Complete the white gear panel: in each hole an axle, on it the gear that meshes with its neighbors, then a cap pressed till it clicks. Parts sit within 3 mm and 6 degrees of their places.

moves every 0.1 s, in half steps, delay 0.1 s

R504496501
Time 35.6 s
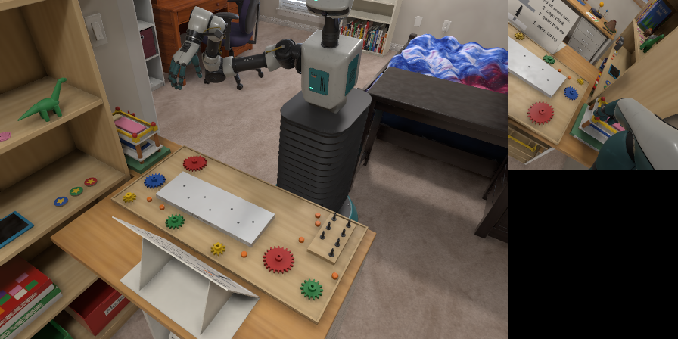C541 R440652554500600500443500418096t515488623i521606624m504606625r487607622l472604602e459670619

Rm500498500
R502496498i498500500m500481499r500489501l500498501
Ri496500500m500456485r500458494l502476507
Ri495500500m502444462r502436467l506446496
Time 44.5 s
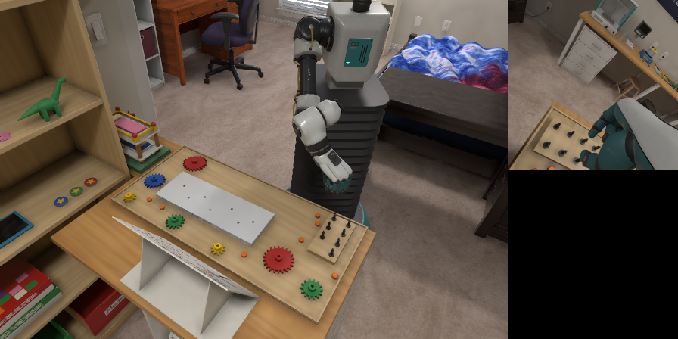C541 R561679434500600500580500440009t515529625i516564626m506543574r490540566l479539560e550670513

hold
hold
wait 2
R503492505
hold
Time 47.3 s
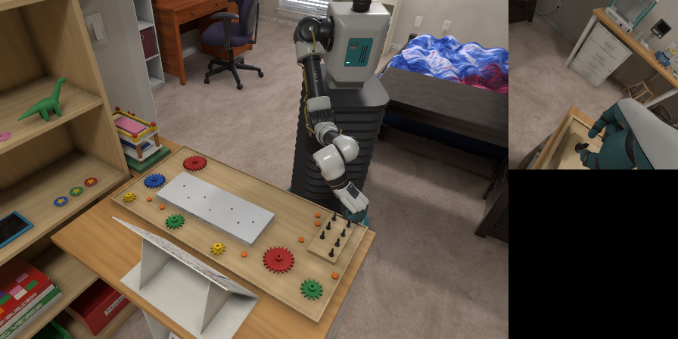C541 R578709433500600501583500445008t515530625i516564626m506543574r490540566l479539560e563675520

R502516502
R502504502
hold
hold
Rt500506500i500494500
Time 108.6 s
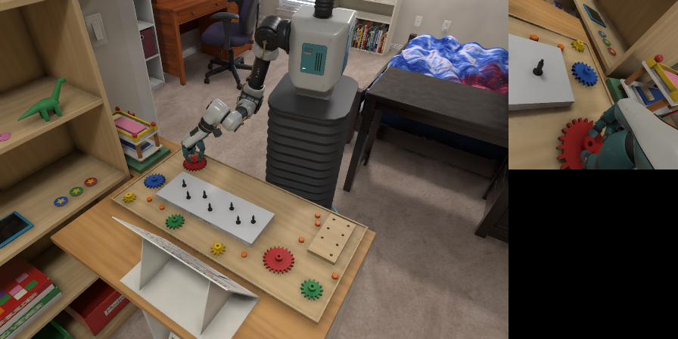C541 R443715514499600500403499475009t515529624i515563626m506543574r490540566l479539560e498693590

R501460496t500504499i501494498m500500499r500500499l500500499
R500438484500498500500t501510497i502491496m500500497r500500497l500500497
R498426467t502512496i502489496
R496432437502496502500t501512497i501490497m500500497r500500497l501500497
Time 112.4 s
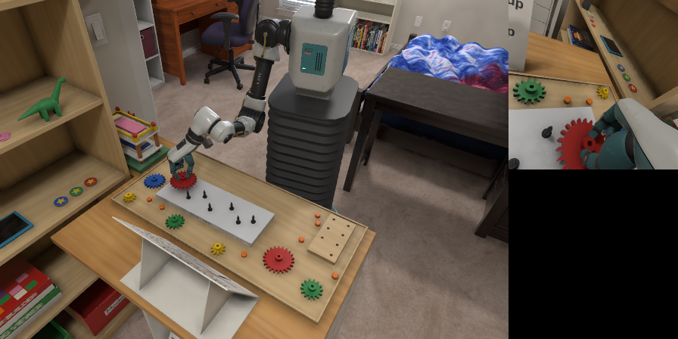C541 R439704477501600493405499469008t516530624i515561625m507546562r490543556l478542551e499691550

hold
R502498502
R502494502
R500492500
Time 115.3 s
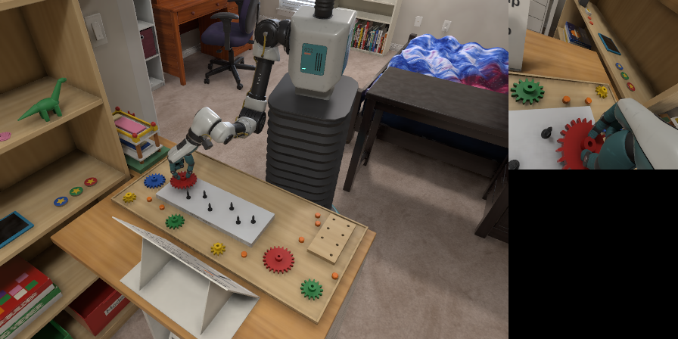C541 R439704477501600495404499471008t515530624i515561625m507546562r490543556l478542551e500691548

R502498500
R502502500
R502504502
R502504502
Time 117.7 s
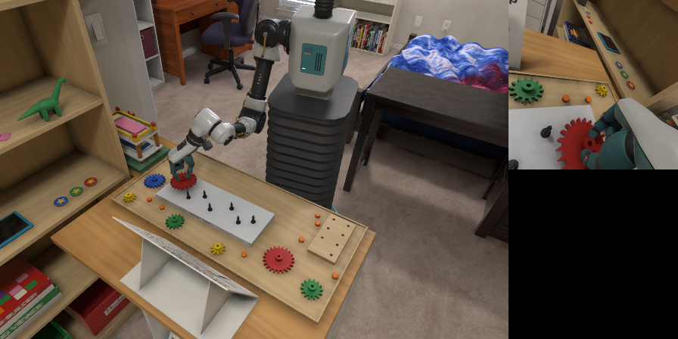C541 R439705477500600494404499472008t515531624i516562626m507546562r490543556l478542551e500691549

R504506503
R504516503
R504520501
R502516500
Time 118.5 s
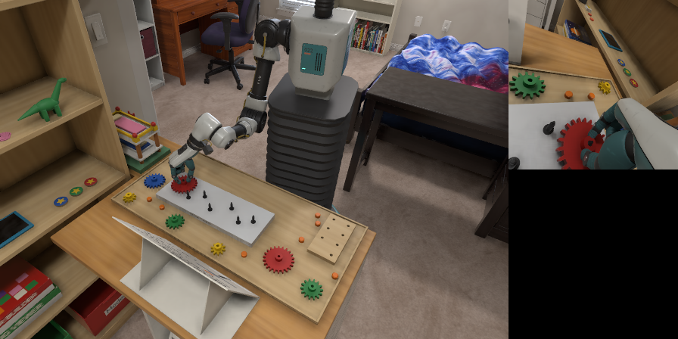C541 R439709477500600494404499472008t515531624i516562626m507546562r490543556l478542551e501692551

Rt501500500i500499500
R504496503t500498500i500502500
R504492503t500496500i500504500
R504480501t500491500i500510499m500500502r500499502l500499502
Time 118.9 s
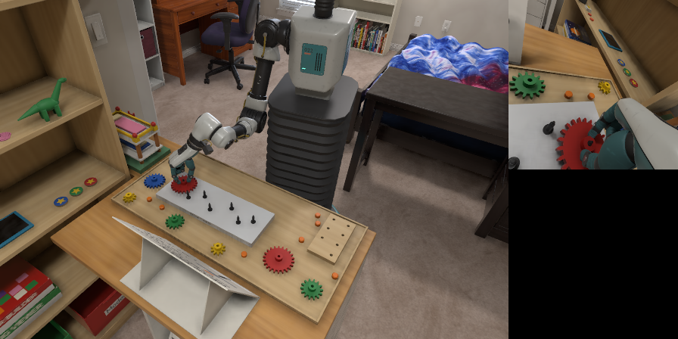C541 R439709478500600494404499472011t516529624i516564626m507546562r490543556l478542551e501692551

R498464498i499509499m500497504r500496503l500499504
R473460492t499496500i499505499m500499506r500499505l500499503
R444464484m500500506r500499503l501499505
R418476477502498500500m500500506r500500506
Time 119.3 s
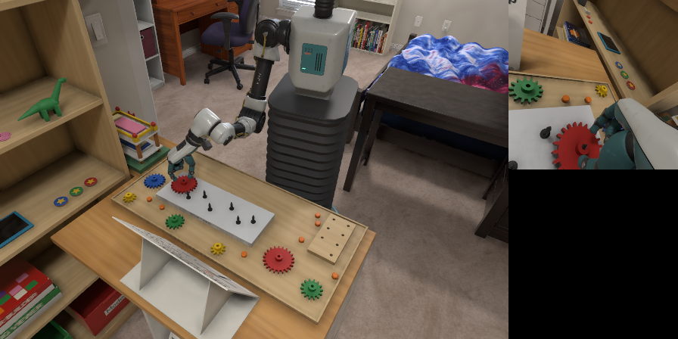C541 R436704477500600494404499472022t515521624i515572625m507544567r490541560l478540554e495690548

R405484473504498501500m500500505r500499505l501499504
R399492472504498501500m500499504r500499505
R399494472504498501500r500500502
R399498470504498503500l500500501
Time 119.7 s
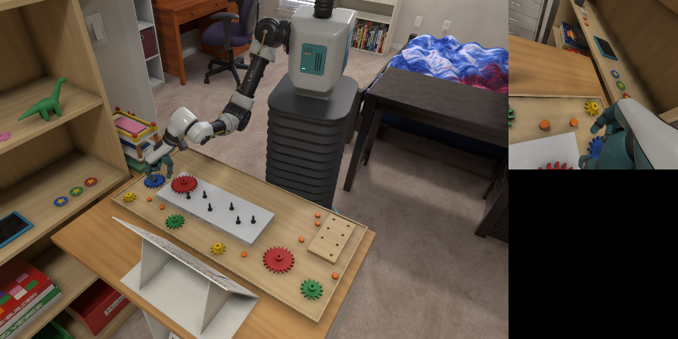C541 R416702471501600497404500471021t515522624i515572625m507543573r490540565l479539559e479681542

R405504473
R416512476502500502500
R432520481502500502500
R457526488
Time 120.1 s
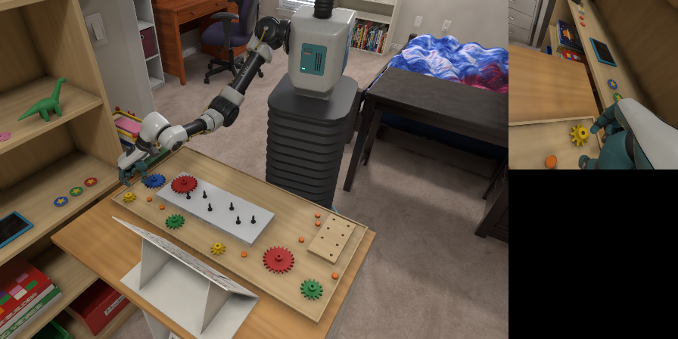C541 R398703467501600499405501470021t515522624i515572625m507543574r490540566l479539560e472672535

R481530493
R498520498
hold
hold
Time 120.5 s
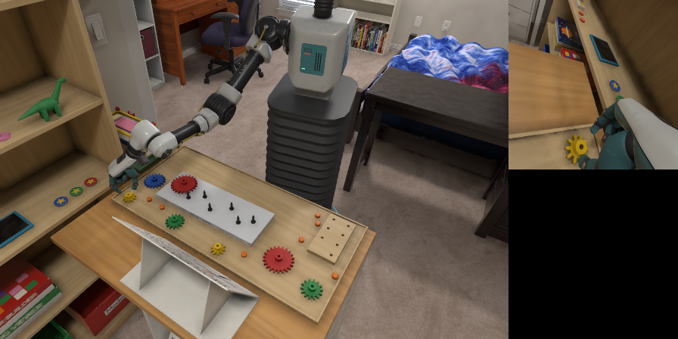C541 R392709465500600500405500470021t515522624i515572625m507543574r490540566l479539560e470669532

hold
R504512501t500505500i500496500
R504528501
R504532503
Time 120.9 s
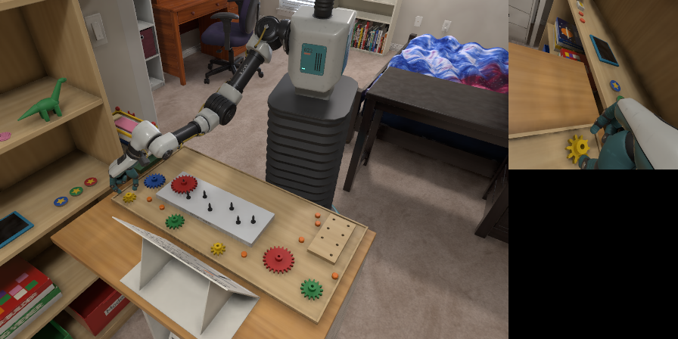C541 R392711465500600500405500470018t515524624i515570625m507543574r490540566l479539560e471669532

R502520502t500504500i500496500
R502508502t500504500i500496500
Rt500504500
Rt500504500i500496500
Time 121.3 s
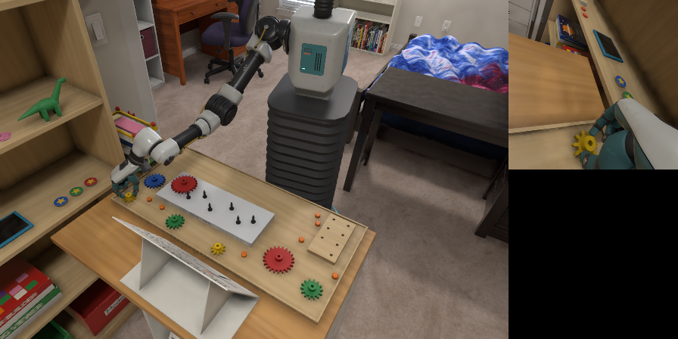C541 R392716465500600500405500470011t515528624i515567625m507543574r490540566l479539560e471669532

R504492501t500499500i500496500
R504476501i500496500
R508458501t500503499i500498499
R522436501t501510498i501496499m500500499r500500499l500500499
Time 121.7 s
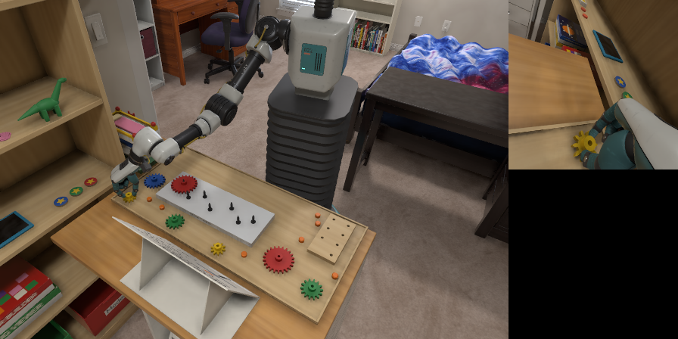C541 R392713465500600500405500470010t515528624i515563625m507543574r490540566l479539560e471669532

R544428500500498500500t501514497i501492498m500500497r500500497l500500497
R577432498i501490497l501500497
R599448497500498500500i502488496m500500497r500500497
R616470496500498500500m500500497r500500497l501501498
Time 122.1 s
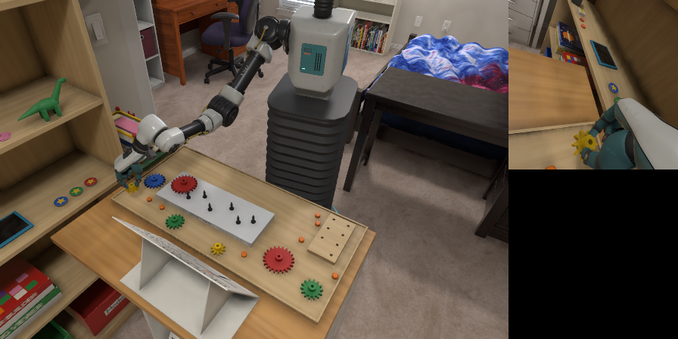C541 R403700465499600499405499469006t515532624i515564625m507543571r490540563l479539557e476675534

R620482496502498502500t501511497m500500497l500500498
R620494496502498500500i501489497m500500497r500500497l500500498
R620498496500498500500m500500497r500500497l500500498
R609502497500498500500
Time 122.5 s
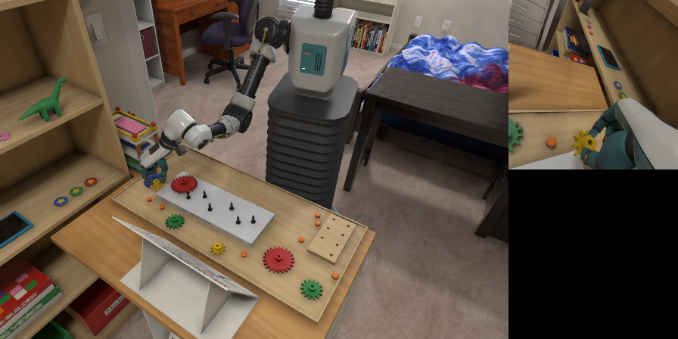C541 R423698463498600499405498468006t515532624i516563625m507543568r491540560l479540555e488681534

R595504497m500500497r499501498l500501498
R571508498
R549512499
R524508499500498500500m500501498r500501499l500501498
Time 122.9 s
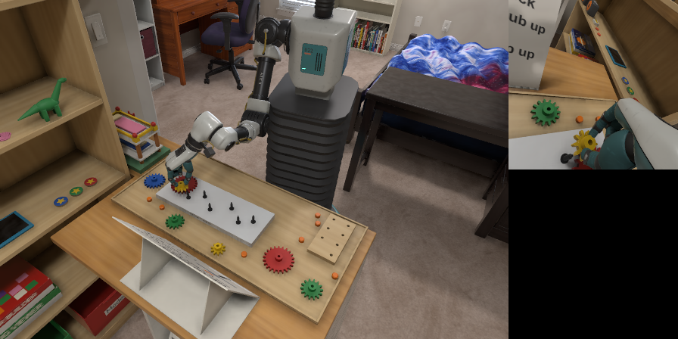C541 R442699462498600499406498467006t515532624i515563625m507543565r490541558l479540553e504685532

hold
hold
R504504503500498498500r500501499
R505510505501496496500
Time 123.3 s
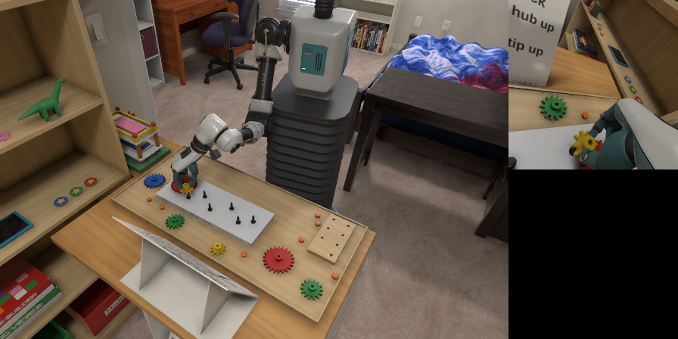C541 R445700462498600499406498466007t515532624i515563625m507544563r490542557l478541551e507686533

R503514505
R502514502
R502512500
R502508500
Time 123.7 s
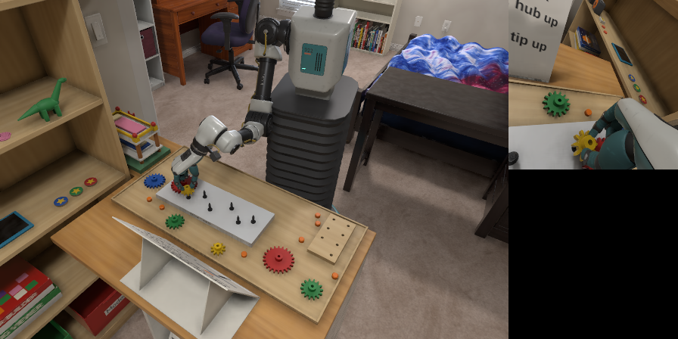C541 R445703462500600499406500465007t515532624i515563625m507544563r490542556l478541551e507686534

hold
hold
hold
R504508501
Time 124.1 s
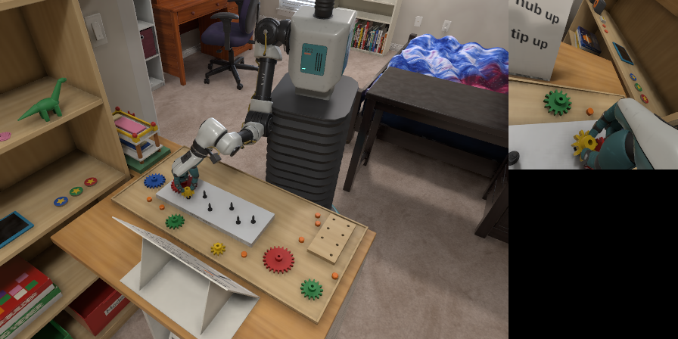C541 R445705462500600499406500465007t515532624i515563625m507544563r490542556l478541551e507687535

R504518501
R504522501
R502514502
R502508502
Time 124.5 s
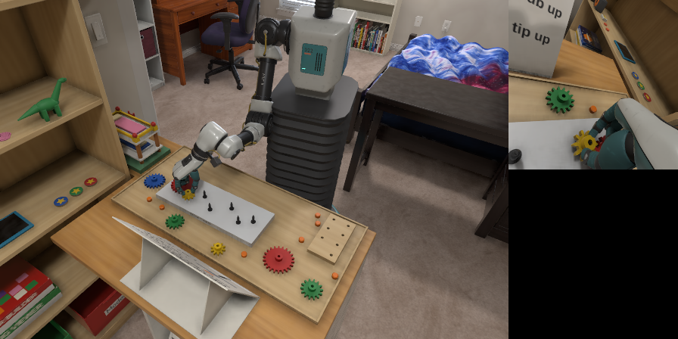C541 R445709462500600499406500465007t515532624i515563625m507544563r490542556l478541551e507687536

hold
hold
hold
R502496500t501506499i501494499
R502494500t500499500i500499500
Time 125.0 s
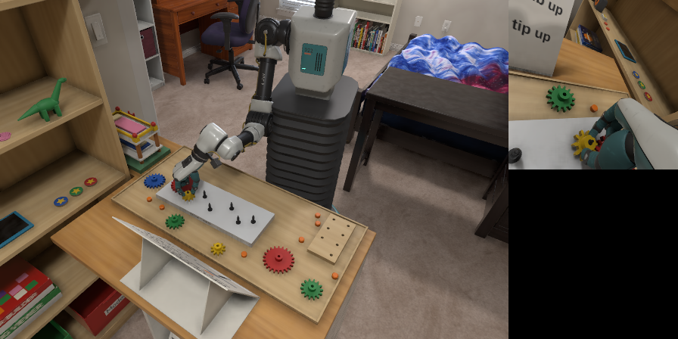C541 R445710462500600499406500465007t515532624i515563625m507544563r490542556l478541551e507687536

R500494500t500498500i500502500
R500492500t500496500i500504500
R500480500t500491500i500509500m500500502r500499502l500499501
R497466504m500499506r500497503l501498505
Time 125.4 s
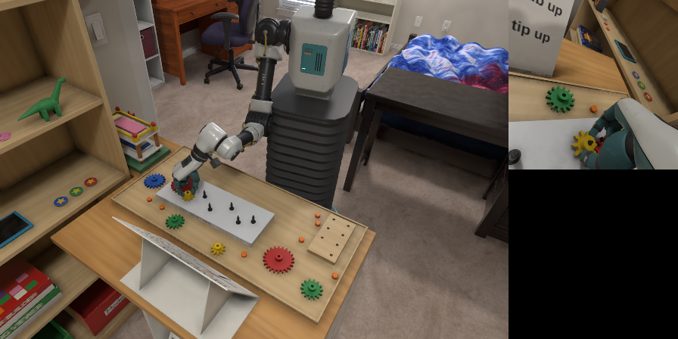C541 R445709462500600499406500465012t515529625i515567625m507544563r490542556l478541551e507687536

R482460516500496502500t500494500i500504500m499499509r500499506l500499504
R461466531500492500500t500498500m499499507r500499504l500499503
R439476544500486500500i500499500m499500505r500500503l500499504
R424484552500482500500r500500502l501499504
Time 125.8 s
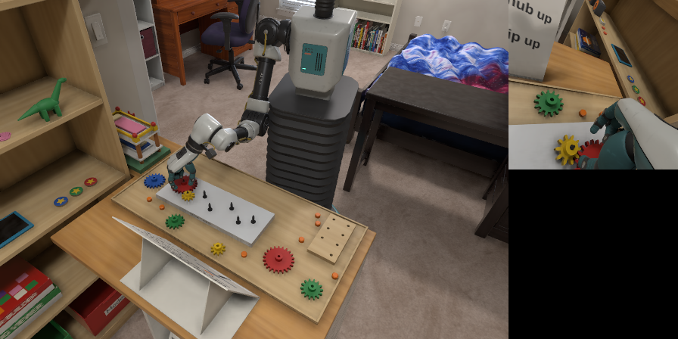C541 R438702467500600499408499460021t515521625i515572626m506543572r490540562l478539556e499687540

R419490558500478500500m500500502r500500502l501500504
R419494558500478500500r500500502
R419500558500478500500r500500502
R424504554500480500500m500501501r500500502
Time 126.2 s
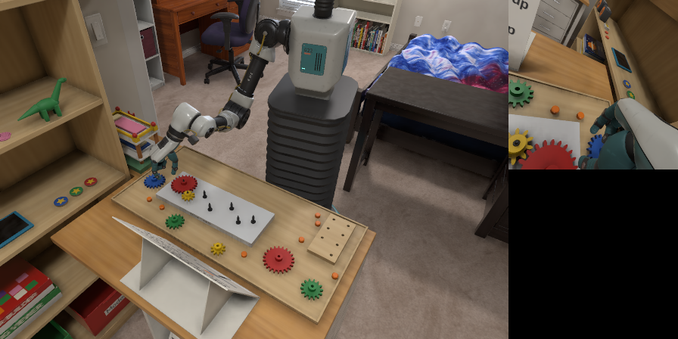C541 R421702479500600500416500446021t515521625i515572626m506543573r490540564l479539559e479686556

R435512548500484500500
R450520538500490500500
R471528522500494500500
R486528510
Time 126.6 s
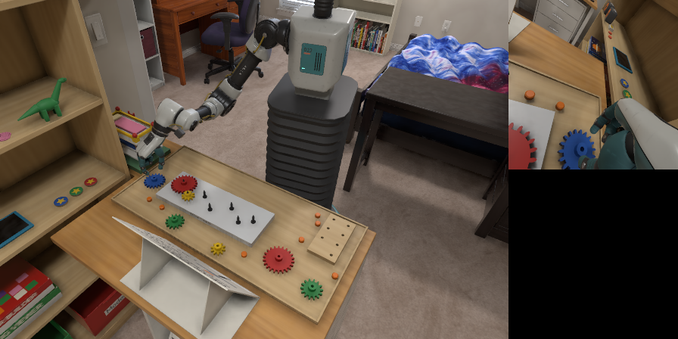C541 R411706487500600500420500440021t515521625i515572626m506544574r490540566l479539560e469681568

R497518504
hold
hold
hold
R504514501t500506500i500494500
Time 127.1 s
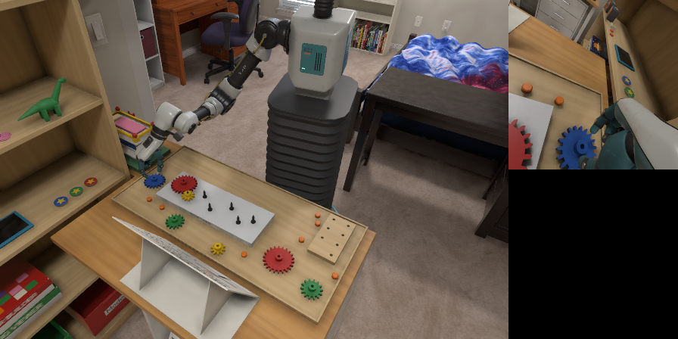C541 R410709487500600500421500439021t515521625i515572626m506544574r490540566l479539560e468681570

R504530501
R504532501t500506500i500494500
R502518500t500505500i500494500
R502508500t500505500i500494500
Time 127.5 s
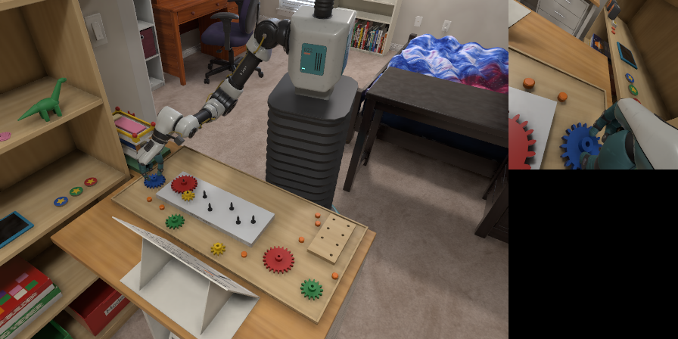C541 R410714487500600500421500439013t515527625i515567626m506544574r490540566l479539560e470682570

Rt500505500i500494500
Rt500501499i500497499
R502494502t501506498i501494498m500500499l500500499
R504482503500498500500t501510497i502490497m500500497r500500497l500500497
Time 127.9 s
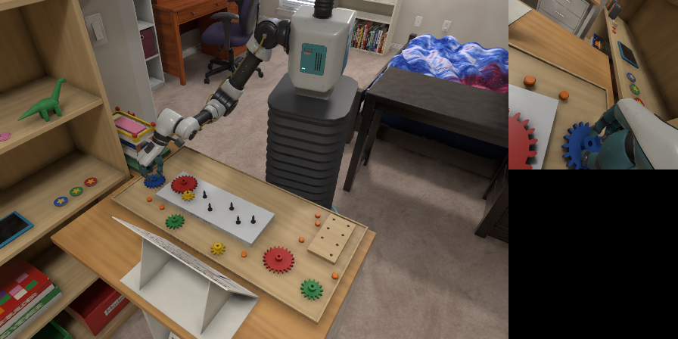C541 R410715487500600500421500439009t515530625i515563626m506544574r490540566l479539560e471683570

R506464499500496500500t501513496i502488496
R515444494500494500500m500500497r500500497
R530432488500492502500t501512497m500500497r500500497l501501498
R554434477500488502500m500500497r500500497l501501498
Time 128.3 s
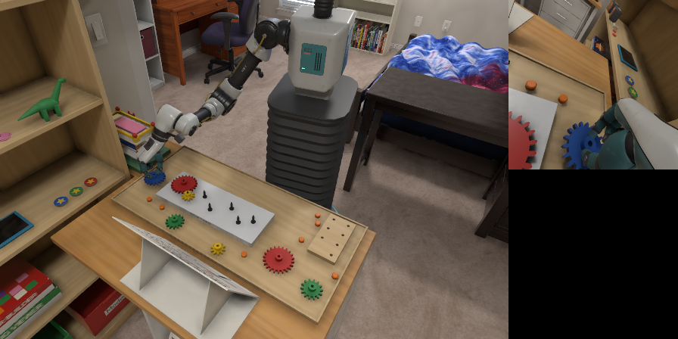C541 R411710487500600500422500437007t515531624i516562625m506544571r490540563l479539557e469681570

R575446466500482500500m500500497l501501498
R589462458500480500500m500500497r500500497l500500498
R595474456500478500500
R597488457500478500500m500500497r500501497l500500498
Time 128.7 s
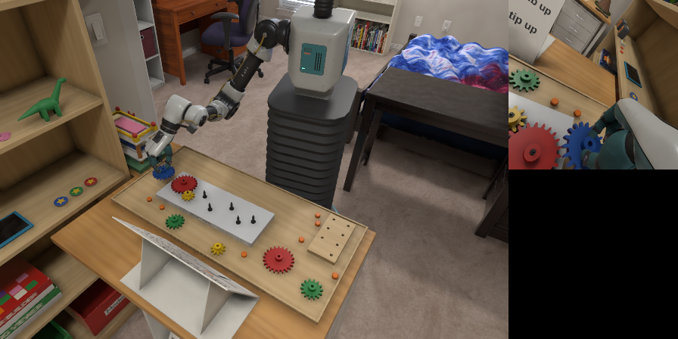C541 R424699481499600499429499429007t515530624i516562625m506544568r490540560l479540554e474684563

R597494457500478500500
R595498456500480500500m500500497l500501498
R593498458498482500500
R586500461498486500500m500501498r499501499
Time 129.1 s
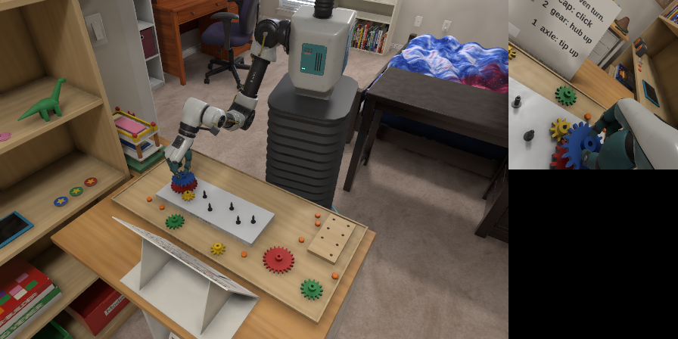C541 R443698471499600499441499419008t515530624i516562625m506544565r491541557l479541552e491689551

R571502469500490500500
R554508477500492500500
R536510485r500502499l500501499
R519508495
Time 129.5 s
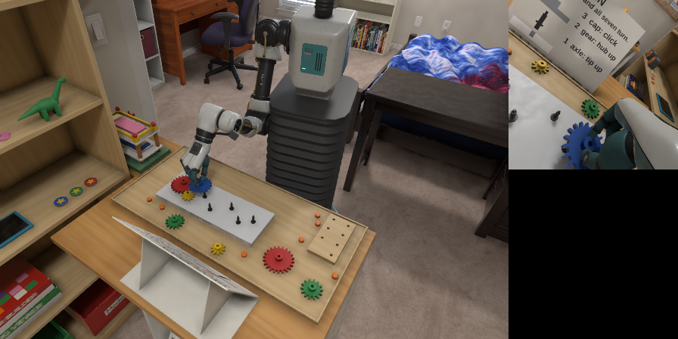C541 R458699464499600499448498415008t515530624i516562625m506545563r490542556l478541551e508690543

hold
hold
hold
R502500500500494500500
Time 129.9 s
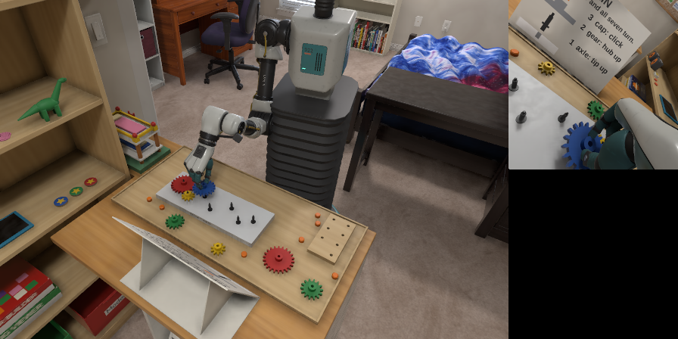C541 R459700463499600498448498415008t515530624i516562625m506545563r490543556l478542550e509690543

R502506500500488500500
R502514500
R502516500
R502512500500500500500
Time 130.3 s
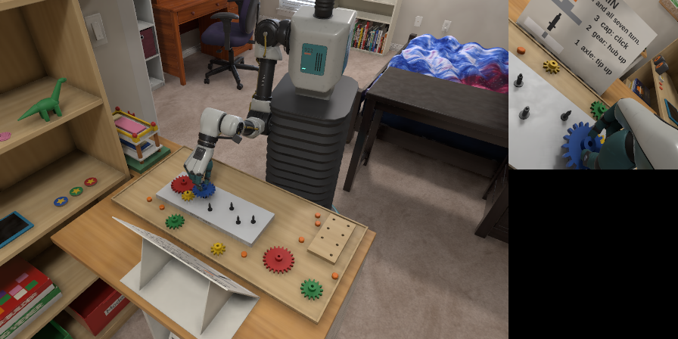C541 R459703463500600499453499412008t515530624i516562625m506545563r490543556l478542550e508691544

R502508500
hold
hold
hold
